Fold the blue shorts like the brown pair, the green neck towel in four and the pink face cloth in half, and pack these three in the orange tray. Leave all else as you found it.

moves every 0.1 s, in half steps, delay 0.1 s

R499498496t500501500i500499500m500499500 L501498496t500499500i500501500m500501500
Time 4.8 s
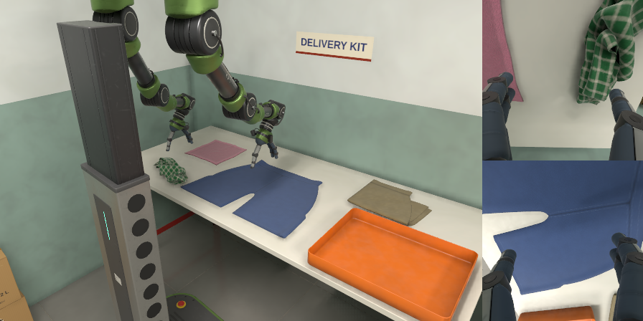C526 R522685630500600500571500570126t500425646i512574647m488574647e496601569 L413696709500600500429500430126t500575645i512426647m488426647e403609643

R501498496500504500500t500509500i500491500m500491500 L501498496500496500500t500491500i500509500m500509500
R501498494500508500500t500512500i500488500m500488500 L501498496500492500500t500488500i500512500m500512500
R505498493500516500500t500511500i500489500m500489500 L501498496500486500500t500489500i500511500m500511500
R505498491500524500500t500510499i500490499m500490499 L501498494500478500500t500489500i500511500m500511500
R510498487500532500500t500511500i500489500m500489500 L503500490500470500500t500489500i500511500m500511500
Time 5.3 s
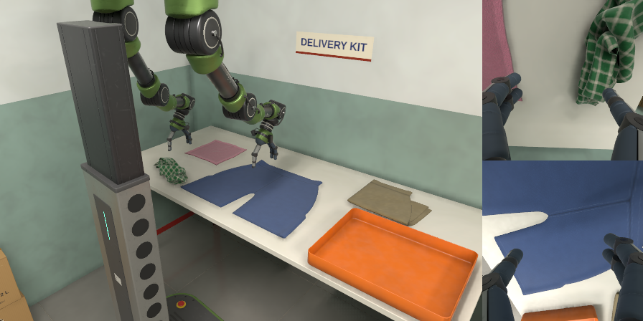C526 R522685630500600500574500567109t500436646i512562647m488562647e496601569 L413697709500600500431500427109t500564646i512438647m488438647e403609644

R510498485502540500500t500511500i500489500m500489500 L505500489500464500500t500489500i500511500m500511500
R512498485502544500500t500512500i500488500m500488500 L508500487500460500500t500489500i500511500m500511500
R514498486500546500500t500511500i500489500m500489500 L508500485502460500500t500489500i500511500m500511500
R514500486500546500500t500511500i500489500m500489500 L508500481500458500500t500489500i500511500m500511500
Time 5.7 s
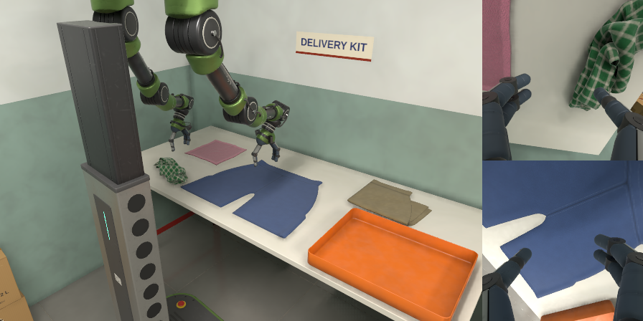C526 R524685628500600500587499550083t500449646i512549647m488549647e497604565 L414697708500600500447500416084t500551646i512450647m488450647e402608645

R516498486500546500500t500511500i500488500m500488500 L511500479500458500500t500489500i500511500m500511500
R514500486502546500500t500503500i500498500m500498500 L513498477500458500500t500489500i500511500m500511500
R516500486502546500500t500508499i500494499m500494499 L513500475500458500500t500493499i500506499m500506499
R516500486502546500500t500504500i500496500m500496500 L513500475500458498500i500503500m500503500
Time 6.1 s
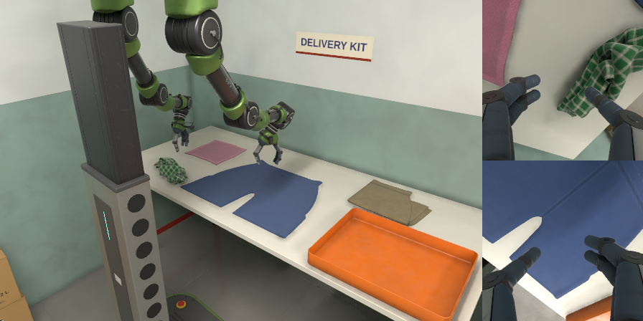C526 R527685626500600500597500524059t500461646i512537647m488537647e497607561 L415697705500600500469500405057t500538646i512463647m488463647e401609644

R516500484500546500500t500505500i500495500m500495500 L513502477502458498500t500492498i500506499m500506499
R516498486500544500500t500507499i500494500m500494500 L513502475502458500500t500484497i500512498m500512498
R516500486500544500500t500518496i500487498m500487498 L515500474500458500500t500496500i500503500m500503500
R518500486500546500500t500499500i500499500m500499500 L516498470500460500500t500505502i500497501m500497501
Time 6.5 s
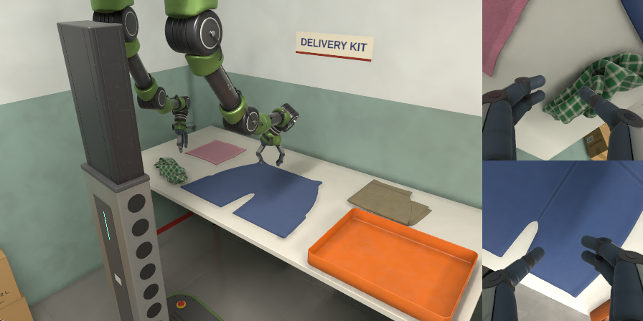C526 R530685625500600500600500498049t500467645i512533647m488533647e497610556 L418698702500600501493501400040t500528644i512471646m488471646e400612640

R518500486500546500500t500495501 L514498468500464498500
R520502484502546500500 L513498461500468498500t500506501
R520502486502546500500 L512496457500470498500
R520504484502546500500 L510494451500470500500
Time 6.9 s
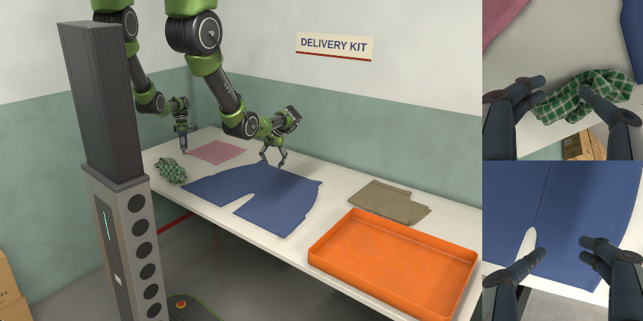C526 R533685623500600500596500471045t500468645i512531647m488531647e496612551 L420698697500600500516500401046t500532646i512469647m488469647e398616633

R520502486500546500500i500501500m500501500 L509494445500468500500
R520504486500546500500 L510496441500468500500
R520506486500546500500 L508496437500468500500
R522506487500546500500 L509498433500470500500
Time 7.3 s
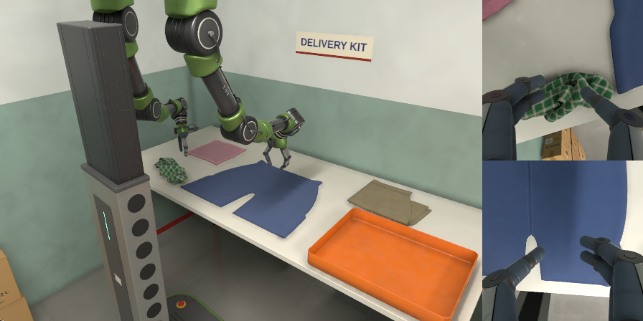C526 R536686621500600500584500446047t500467645i512532647m488532647e495615547 L422697688500600500534500406048t500533646i512468647m488468647e396620623

R524508487500546500500 L507498426500470500500
R524506487500546500500 L508498422500470498500
R524508487502546498500 L508496420500468498500
R524508487500546498500 L507496416500468498500
